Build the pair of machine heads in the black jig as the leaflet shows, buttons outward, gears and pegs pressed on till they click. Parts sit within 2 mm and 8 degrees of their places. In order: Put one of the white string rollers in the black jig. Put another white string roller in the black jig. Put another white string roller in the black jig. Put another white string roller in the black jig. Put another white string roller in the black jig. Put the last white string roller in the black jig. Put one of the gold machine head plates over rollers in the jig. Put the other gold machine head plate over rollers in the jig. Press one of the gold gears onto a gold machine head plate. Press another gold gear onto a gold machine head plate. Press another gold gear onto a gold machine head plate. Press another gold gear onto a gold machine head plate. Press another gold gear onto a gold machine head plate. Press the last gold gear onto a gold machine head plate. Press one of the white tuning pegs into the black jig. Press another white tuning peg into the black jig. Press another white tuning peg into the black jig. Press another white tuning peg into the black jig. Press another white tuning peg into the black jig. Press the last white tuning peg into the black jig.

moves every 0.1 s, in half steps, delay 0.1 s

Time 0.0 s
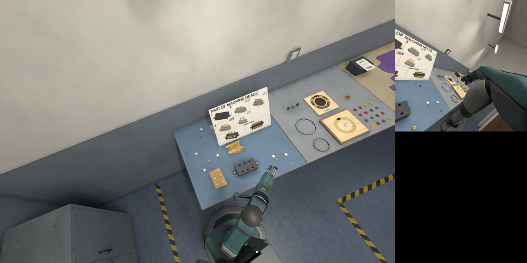C560 R550721301526588541555452569096t515488623i521606624m504606625e502770228

hold
R500498500
R500492500e500492500
R500486500e498484499
R500478500e498476499
R500470500e498470499
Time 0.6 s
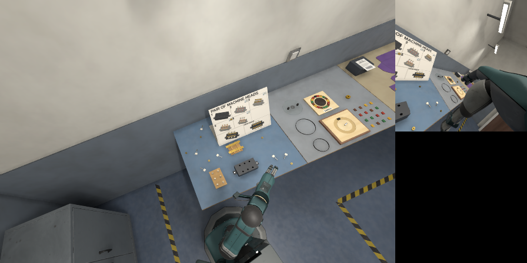C560 R550718301526588541555452569096t515488623i521606624m504606625e503767228

R502464501e498464499
R500458500e502460501
R500452500e506458509
R500450500e510456514
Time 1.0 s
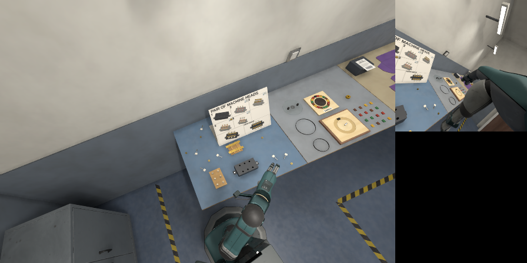C560 R550710301526588541555452569096t515488623i521606624m504606625e503758229

R502456501e506460506
R500458500e502460501
R500458500e500460500
R500460500e500460500
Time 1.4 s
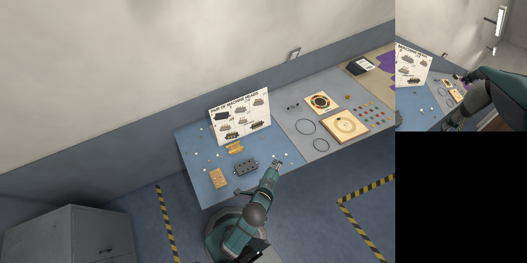C560 R550701301526588541555452569096t515488623i521606624m504606625e504751230

R500462500e498462496
R500460500e498460499
R500458500e502458501
R500460500e500460500
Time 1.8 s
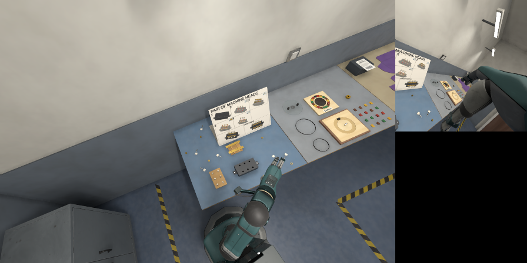C560 R550692301526588541555452569096t515488623i521606624m504606625e504742230

R500462500e499460497
R500462500e498460496
R500458500e500460500
R500458500e500460500
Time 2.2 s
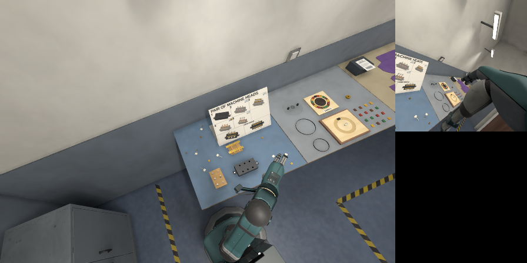C560 R550683301526588541555452569096t515488623i521606624m504606625e504733230

R502462501e499460497
R500462500e498460496
R500458500e500460500
R500458500e500460500
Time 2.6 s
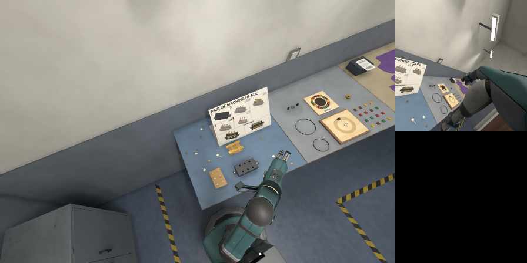C560 R550674301526588541555452569096t515488623i521606624m504606625e504724230

R500458500e502460501
R500460500e498460499
R502460501e498460499
R500458500e500458500
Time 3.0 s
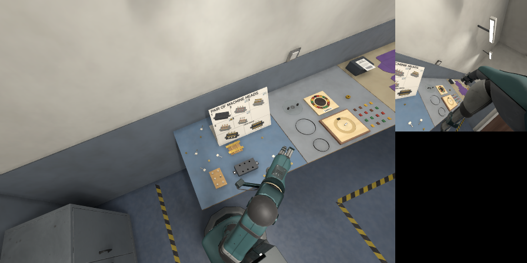C560 R550665301526588541555452569096t515488623i521606624m504606625e504715230

R500458500e500458500
R500460500e499458497
R500460500e500460500
R500460500e500460500
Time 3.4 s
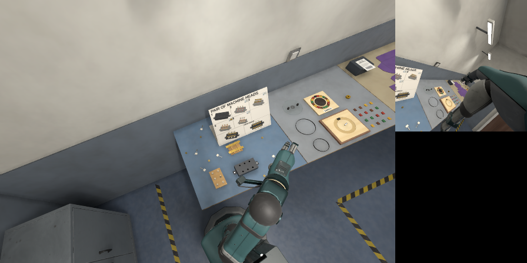C560 R550656301526588540555452569096t515488623i521606624m504606625e504706230

R500460500e498460499
R500460500e500460500
R500460500e502460501
R502462501e498462499
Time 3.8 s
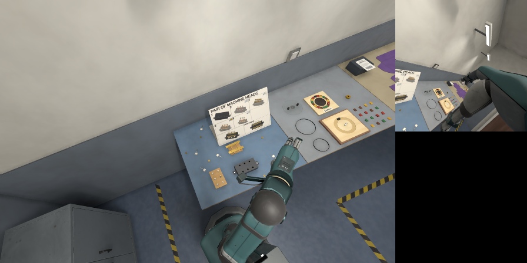C560 R550647301526588541555452569096t515488623i521606624m504606625e504697230

R502462501e498460496
R500466500e494460491
R498472499e488464485
R498478499e492474490
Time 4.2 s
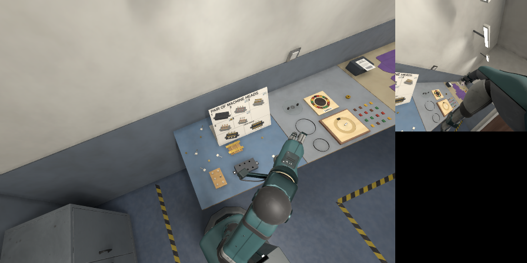C560 R551639301526588540555452569096t515488623i521606624m504606625e503688229

R500484500e498484499
hold
hold
hold
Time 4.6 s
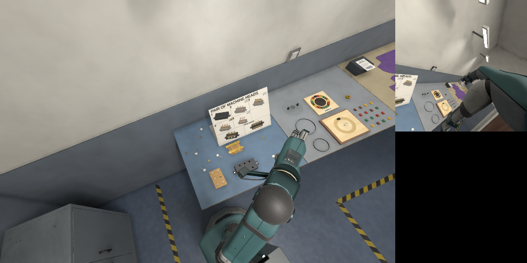C560 R550635301526588541555452569096t515488623i521606624m504606625e502684227

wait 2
R500496500
R500490500e500490500
R502484501e499482497
R500476500e499474497
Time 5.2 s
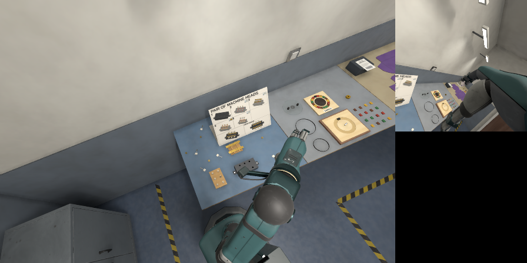C560 R550634301526588541555452569096t515488623i521606624m504606625e503684228

R500470500e498468499
R500462500e500462500
R500456500e502458504
R500450500e508456510
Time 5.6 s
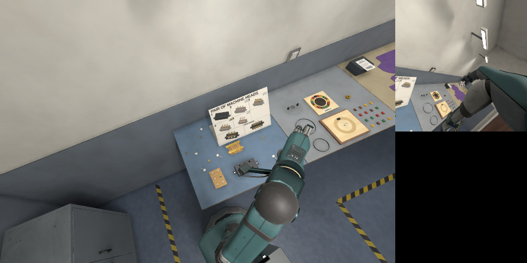C560 R550628301526588541555452569096t515488623i521606624m504606625e503677228

R502448501e510456514
R502456501e506458506
R500460500e500460500
R498460499e498460499
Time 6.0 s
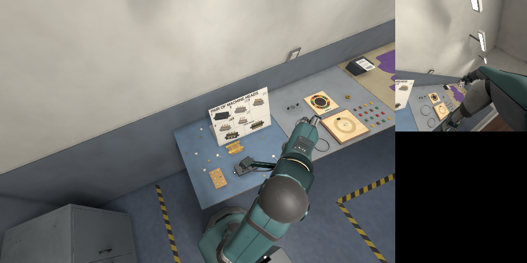C560 R551617301526588540555452569096t515488623i521606624m504606625e504667230

R500460500e500460500
R502462501e499460497
R500460500e498460499
R500456500e502458501
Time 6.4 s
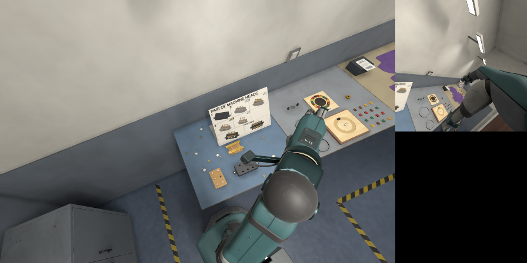C560 R550608301526588540555452569096t515488623i521606624m504606625e504658230

R500456500e502458504
R500460500e500460500
R500462500e498460499
R500462500e498460499
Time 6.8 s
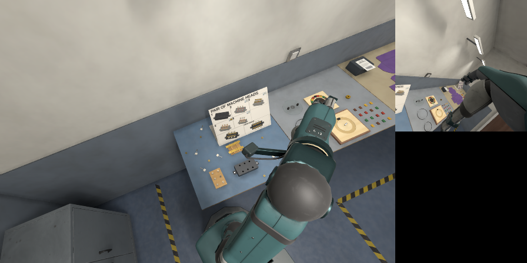C560 R550598301526588541555452569096t515488623i521606624m504606625e504647230

R500460500e498460499
R500458500e502458501
R500458500e500460500
R502462501e499460497
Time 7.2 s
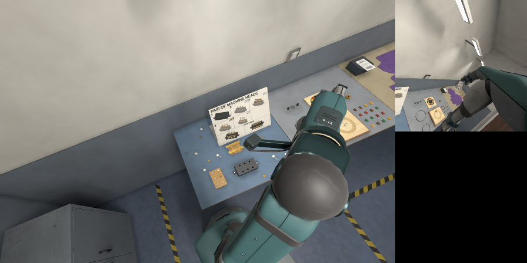C560 R550589301526588541555452569096t515488623i521606624m504606625e504638230

R500462500e498460496
R500460500e500460500
R500460500e500460500
R500460500e502460501
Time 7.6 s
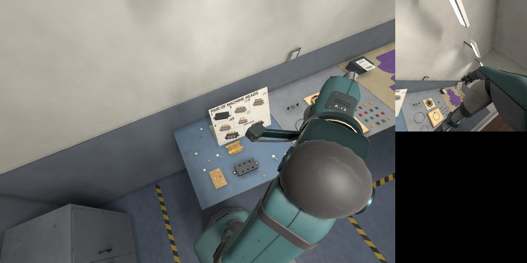C560 R550581301526588541555452569096t515488623i521606624m504606625e504631230

R500460500e498460499
R500458500e502458501
R500458500e502460501
R502460501e500460500
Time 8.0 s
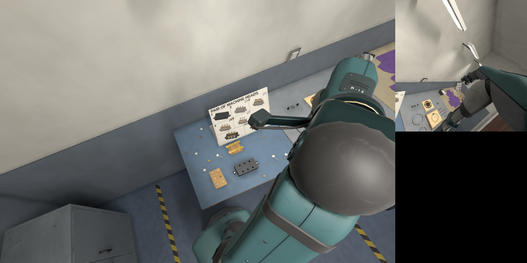C560 R550571301526588541555452569096t515488623i521606624m504606625e504620230

R502460501e498460499
R500460500e498460499
R500462500e498460496
R500460500e498460499
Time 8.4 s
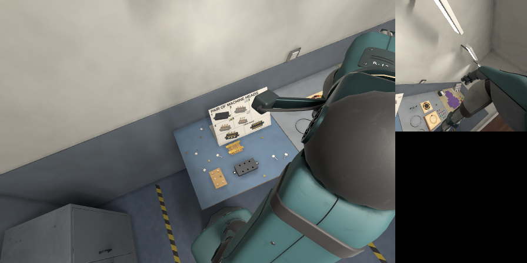C560 R550562301526588541555452569096t515488623i521606624m504606625e504611230

R500460500e500460500
R500460500e498460499
R500466500e494462491
R500474500e488464485
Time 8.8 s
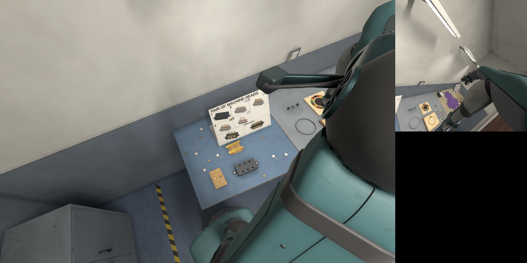C560 R550554301526588541555452569096t515488623i521606624m504606625e503603229

R498480499e492474490
R500486500e498486499
hold
hold
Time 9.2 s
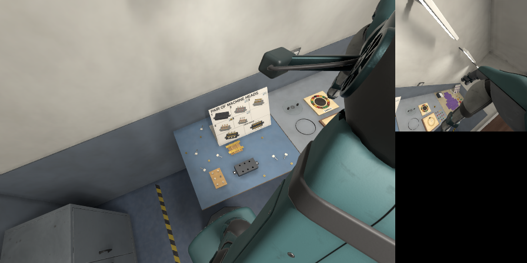C560 R550550301526588541555452569096t515488623i521606624m504606625e502599227

hold
hold
B500500502
B501500507
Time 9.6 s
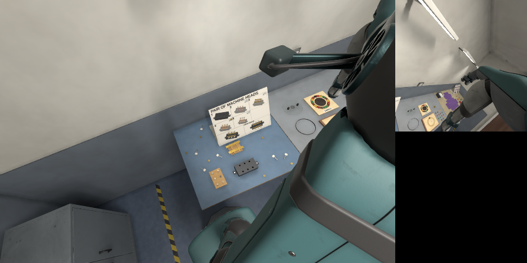C560 R550550301526588541555452569096t515488623i521606624m504606625e502599227

B502500515
B502500524
B503500532
B504500539
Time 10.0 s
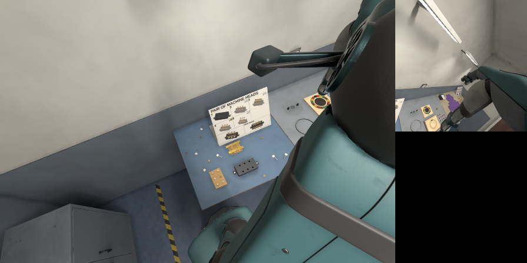C560 R546550303523588542551452572096t515488623i521606624m504606625e502599227

B505500546
R499500502 B506500552
R497500501 B507500558
B507500563
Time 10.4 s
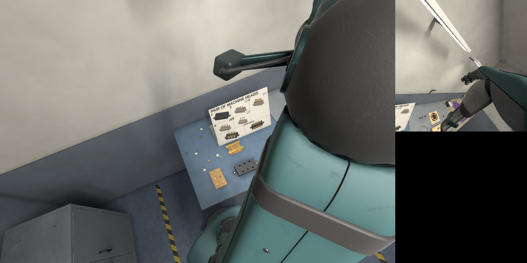C560 R531550309516588545538452579096t515488623i521606624m504606625e501599226

B507500568
B508501573
B508501576
B508501578
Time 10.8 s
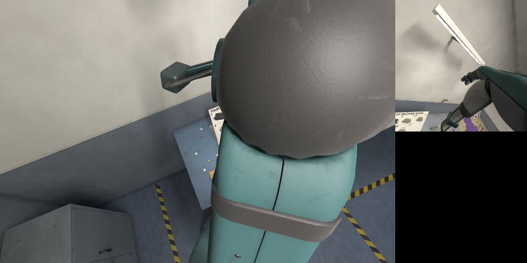C560 R511550312505588548519452586096t515488623i521606624m504606625e500599225

B509501580
B509501582
B509501582
B509501581
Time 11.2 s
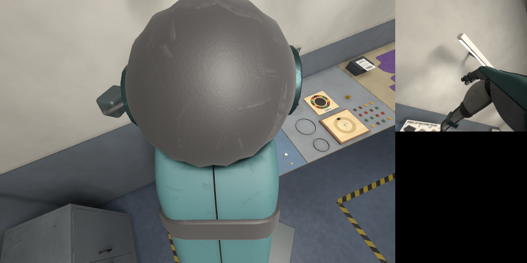C560 R491550311495588548500452588096t515488623i521606624m504606625e499599223

B509501580
B508501578
B508501575
B508501571
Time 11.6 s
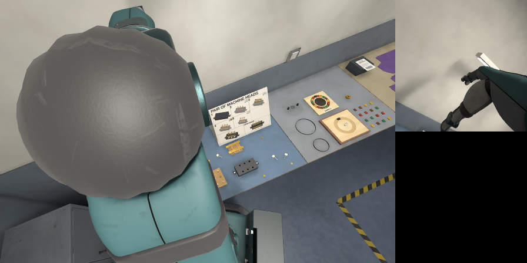C560 R467550303482588545476452585096t515488623i521606624m504606625e499599221

B507501567
B506501562
B506501556
B506500550
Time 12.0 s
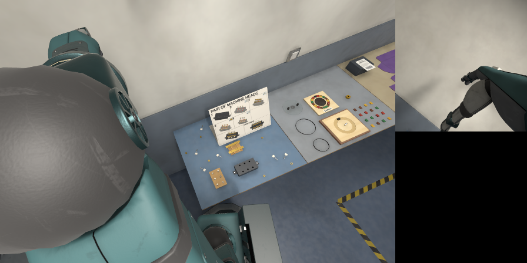C560 R452550294474588540461452578096t515488623i521606624m504606625e499599219

B505500543
B504500537
B503500530
B502500522
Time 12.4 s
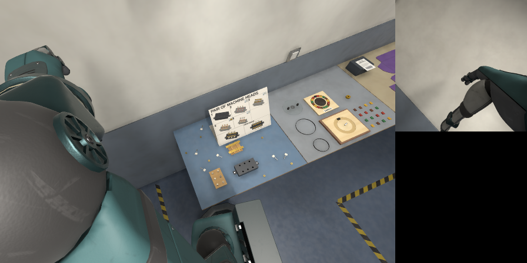C560 R444550288470588537452452574096t515488623i521606624m504606625e499599219

B501500513
R499500502 B500500506
B494500505
B483500510
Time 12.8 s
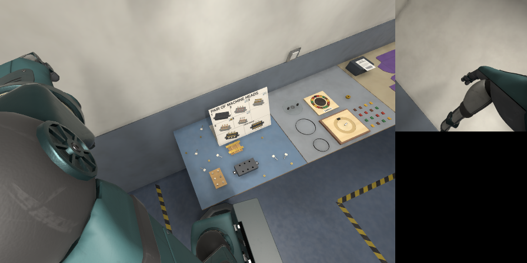C560 R442550285469588536450452572096t515488623i521606624m504606625e499599218

B470500517
B458499525
R511498502 B449499531
B443498534
